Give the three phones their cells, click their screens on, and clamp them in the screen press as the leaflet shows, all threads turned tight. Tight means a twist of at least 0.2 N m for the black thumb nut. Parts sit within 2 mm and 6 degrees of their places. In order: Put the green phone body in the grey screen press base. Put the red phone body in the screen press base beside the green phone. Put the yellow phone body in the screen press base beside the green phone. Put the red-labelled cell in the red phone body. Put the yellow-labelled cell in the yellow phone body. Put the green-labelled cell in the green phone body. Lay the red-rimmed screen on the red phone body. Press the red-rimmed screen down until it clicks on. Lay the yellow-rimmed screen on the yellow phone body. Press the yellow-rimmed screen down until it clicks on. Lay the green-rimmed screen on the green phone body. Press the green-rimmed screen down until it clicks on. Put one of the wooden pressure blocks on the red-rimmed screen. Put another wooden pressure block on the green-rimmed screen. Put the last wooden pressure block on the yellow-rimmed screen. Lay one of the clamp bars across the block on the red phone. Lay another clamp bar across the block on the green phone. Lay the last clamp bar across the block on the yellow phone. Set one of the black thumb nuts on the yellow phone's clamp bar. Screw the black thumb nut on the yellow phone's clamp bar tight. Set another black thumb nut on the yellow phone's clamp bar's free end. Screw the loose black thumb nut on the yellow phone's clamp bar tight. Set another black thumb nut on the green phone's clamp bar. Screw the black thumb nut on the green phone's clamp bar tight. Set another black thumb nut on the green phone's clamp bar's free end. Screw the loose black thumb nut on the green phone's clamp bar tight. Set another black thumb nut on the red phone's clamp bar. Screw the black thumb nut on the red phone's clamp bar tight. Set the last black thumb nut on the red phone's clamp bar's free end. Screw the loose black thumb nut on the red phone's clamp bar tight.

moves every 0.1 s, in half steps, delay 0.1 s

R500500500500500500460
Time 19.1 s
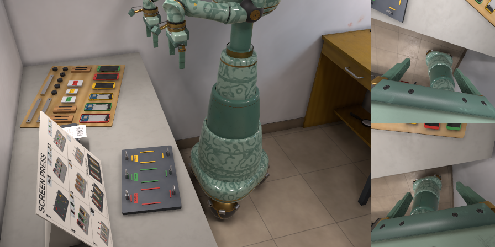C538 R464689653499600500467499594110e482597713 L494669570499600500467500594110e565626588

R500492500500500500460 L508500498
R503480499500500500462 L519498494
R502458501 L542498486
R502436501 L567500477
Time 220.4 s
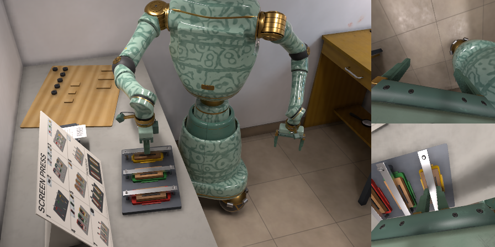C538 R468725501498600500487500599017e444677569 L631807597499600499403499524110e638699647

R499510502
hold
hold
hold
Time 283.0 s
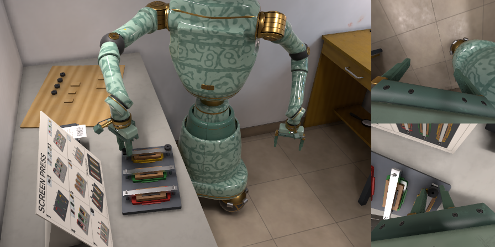C538 R449723498499600500422500563033e435652568 L631807597499600499403499524110e638699647

R500498500500386500500
R500498500500386500500
R502500501500386500500
R499500502500386500500e499510502
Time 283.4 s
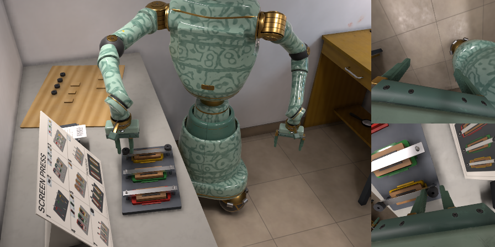C538 R449723498500600499401499485033e435655568 L631807597499600499403499524110e638699647

R499500502500386500500
R500498500500386500500
R500500500500386500500
R500500500500386500500
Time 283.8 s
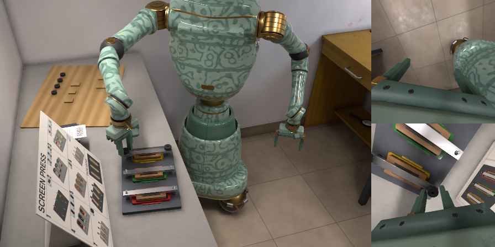C538 R449723498500600500445500416033e434657569 L631807597499600499403499524110e638699647

R500498500500386500500e499508502
R500498500500386500500
R500498500498386499500
R500500500498386499500
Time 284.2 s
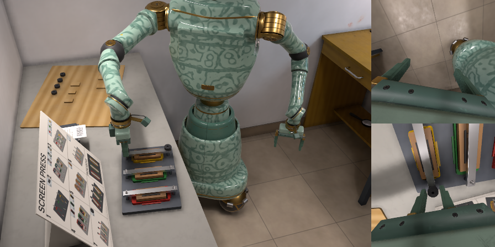C538 R449723498500600500536500407033e434661569 L631807597499600499403499524110e638699647

R499500502500386500500
R502500501500388500500e502506501
R500500500500386500500
R500498500500386500500
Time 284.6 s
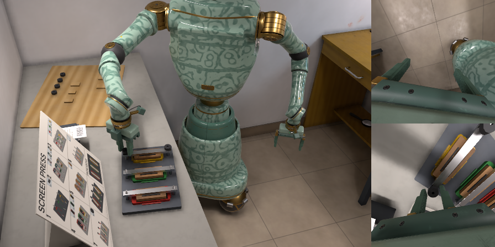C538 R449723498500600500593500464033e435663569 L631807597499600499403499524110e638699647

R499500502500386500500
R500498500498402499489
R500500500498480499500
R499500502500564500500e498488499
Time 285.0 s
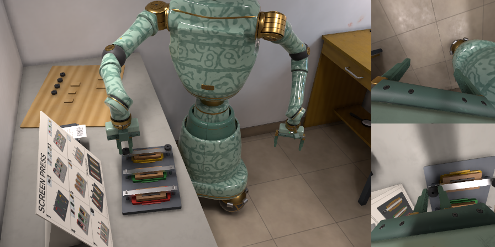C538 R449723498500600500597500524025e435665570 L631807597499600499403499524110e638699647

R499500502500606500500
R499500502500614500495
R499500502502614501500
R500500500502614501500
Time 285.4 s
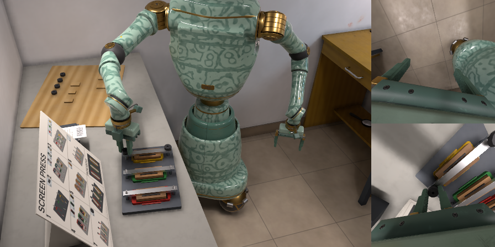C538 R449723498500600499582500443025e434663570 L631807597499600499403499524110e638699647

R500500500502614501500
R500500500500614500500e496484498
R499500502500614500500
R499500502502614501500
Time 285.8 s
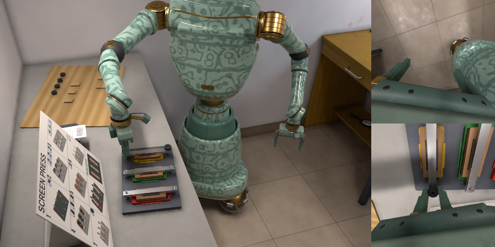C538 R449723498500600499513499401025e434660569 L631807597499600499403499524110e638699647

R500500500502614501500
R500500500502614501500
R500500500500614500500e502482496
R500500500500614500500
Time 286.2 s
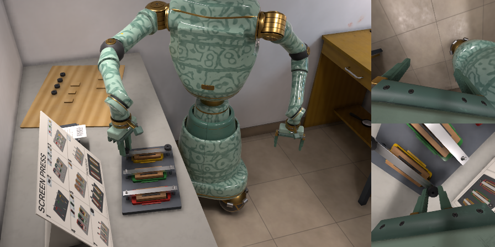C538 R449723498500600500435499424025e434657569 L631807597499600499403500524110e638699647

R500500500500614500500
R500500500502614501500
R500500500502614501500
R500500500500614500500e502482496
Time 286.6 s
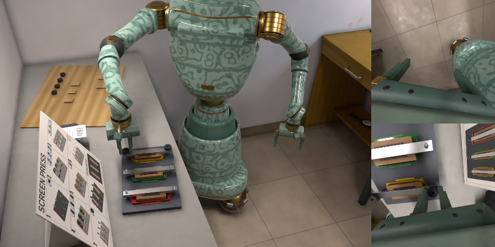C538 R449723498500600500400500498025e435655568 L631807597499600499403499524110e638699647

R500500500500614500500
R500500500500614500500
R499500502500614500500
R499500502501614503500
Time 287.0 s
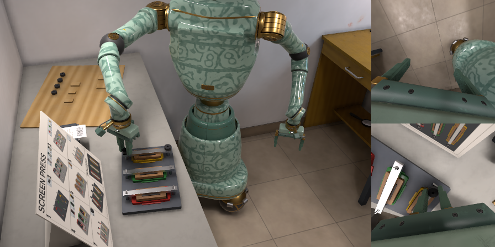C538 R449723498500600500424500565025e435652568 L631807597499600499403499524110e638699647

R499500502502614501500e509482496
R499500502502614501500
R499500502502614501500
R499500502502606501500
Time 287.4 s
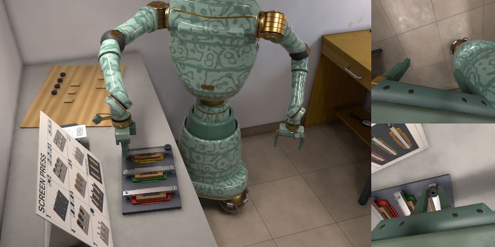C538 R449723498500600500498500600025e436649567 L631807597499600499403499524110e638699647

R499500502502566501500
R499500502502526501500
hold
hold
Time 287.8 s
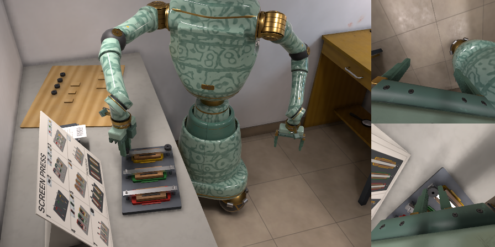C538 R449723498500600500538500593025e437647567 L631807597499600499403499524110e638699647

R499498502500452500510
R499498502500406500508e495508502
R499498502500388500500
R502500501500386500500
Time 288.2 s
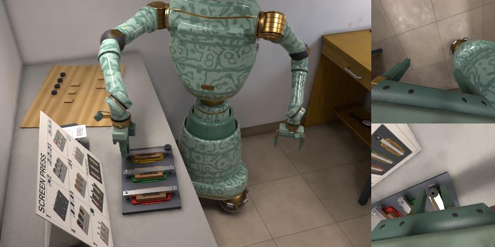C538 R449723498499600500485500599033e436649567 L631807597499600499403499524110e638699647

R502500501500386500500
R500500500500386500500e498510504
R500498500500386500500
R500498500500386500500
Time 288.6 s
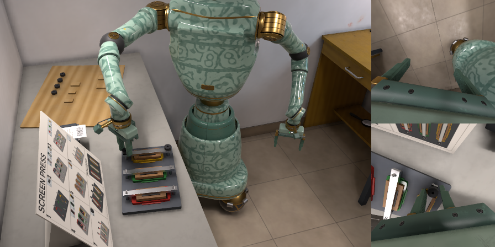C538 R449723498499600500422500563033e435651568 L631807597499600499403500524110e638699647

R499500502501386498500
R500500500501386498500
R500500500500386500500
R502498501498386499500e496508503
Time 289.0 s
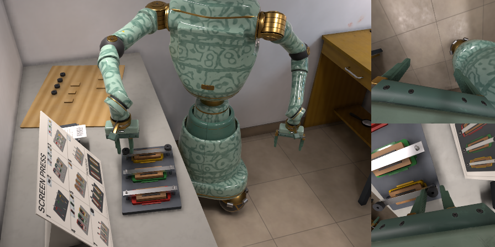C538 R449723498500600500403500474033e435656568 L631807597499600499403499524110e638699647

R500498500498386499500
R500498500498386499500
R500500500500386500500
R499500502500388500500
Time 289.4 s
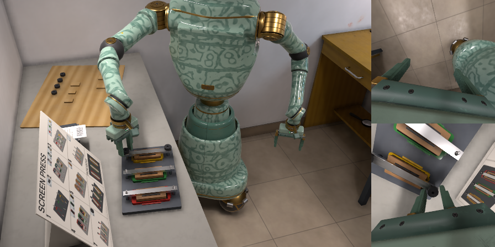C538 R449723498500600500446500416033e434658569 L631807597499600499403499524110e638699647

R500500500500388500500e501508503
R500500500500386500500
R500498500498386499500
R500498500498386499500
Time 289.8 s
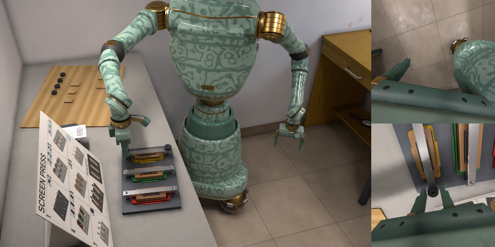C538 R449723498500600500525500403033e435660569 L631807597499600499403499524110e638699647

R499500502500386500500
R500500500500386500500e502504501
R500500500498386499500
R500498500498386499500
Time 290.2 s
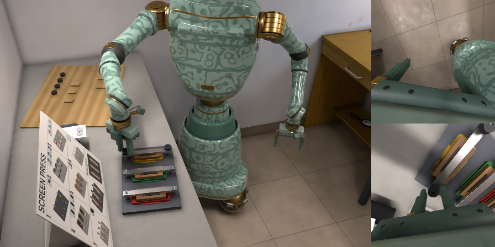C538 R449723498500600500593500464033e435663569 L631807597499600499403499524110e638699647

R499498502500386500500
R502498501500402500489
R502500501500480500500
R499500502500562500497
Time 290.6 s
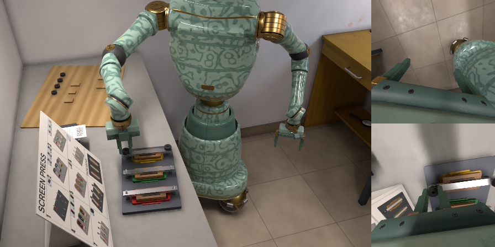C538 R449723498500600500597500524024e435665569 L631807597499600499403499524110e638699647

R499500502500606500500e496486500
R500500500500614500500
R500500500500614500500
R500500500500614500500
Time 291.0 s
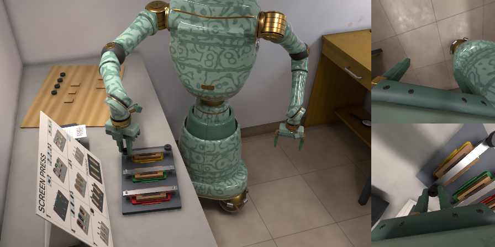C538 R449723498500600500582500443024e435662569 L631807597499600499403499524110e638699647

R499500502500614500500
R499500502502614501500e499484497
R499500502502614501500
R500500500502614501500
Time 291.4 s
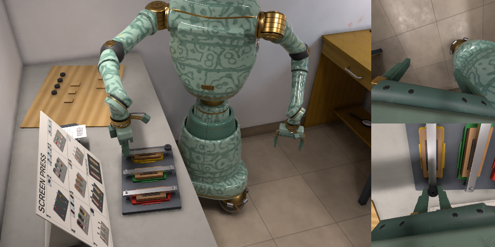C538 R449723498500600500523500403024e434661569 L631807597499600499403499524110e638699647

R500500500502614501500
R500500500502614501500
R500500500502614501500
R500500500500614500500e502482496
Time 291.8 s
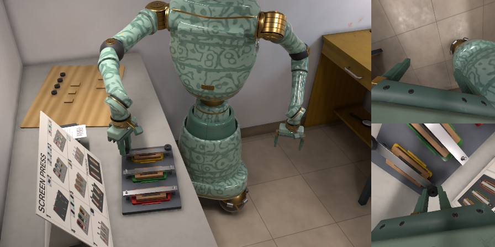C538 R449723498500600500435500424024e434658569 L631807597499600499403499524110e638699647

R500500500500614500500
R500500500502614501500
R500500500502614501500
R500500500500614500500
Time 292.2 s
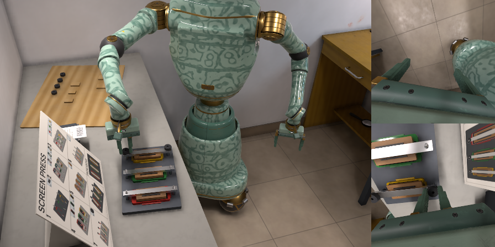C538 R449723498500600500401500487024e435655568 L631807597499600499403499524110e638699647

R500500500499614502500e502482496
R500500500501614503500
R499500502500614500500
R499500502500614500500
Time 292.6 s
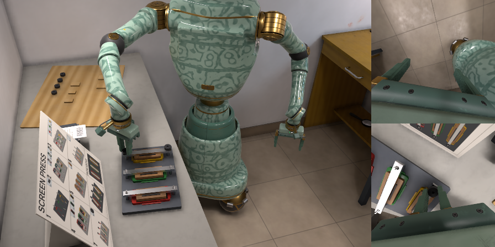C538 R449723498499600500424500565024e435652568 L631807597499600499403499524110e638699647

R499500502502614501500e509480496
R499500502502614501500
R499500502502614501500
R499500502501600503509
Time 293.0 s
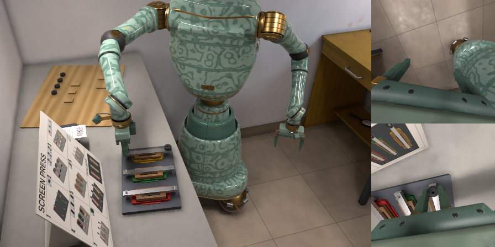C538 R449723498500600500498500600024e436649567 L631807597499600499403499524110e638699647

R499500502499522502500
R499500502500436500500
R499500502500392500500
R499500502500384500500e497514501
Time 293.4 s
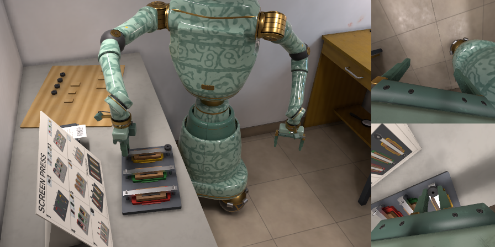C538 R449723498500600500496500600024e436648567 L631807597499600499403499524110e638699647

R499500502500384500500
R500500500500386500500
R500500500500386500500
R500500500500386500500
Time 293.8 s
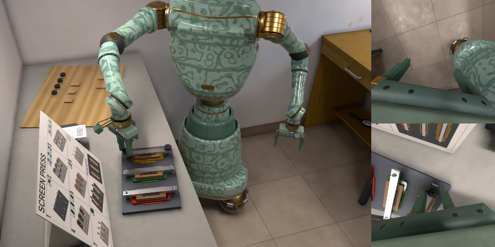C538 R449723498499600500416500555033e435653568 L631807597499600499403499524110e638699647

R500498500500386500500e496510503
R500498500500386500500
R500498500500386500500
R502500501501386498500
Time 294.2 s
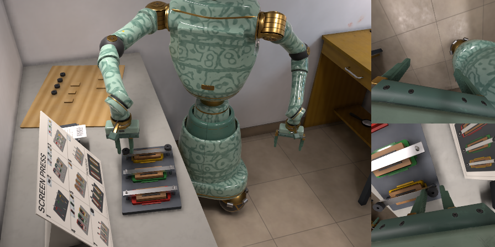C538 R449723498499600500401499485033e435655568 L631807597499600499403499524110e638699647

R501500503501386498500e499510502
R500498500498386499500
R500498500498386499500
R500500500500386500500
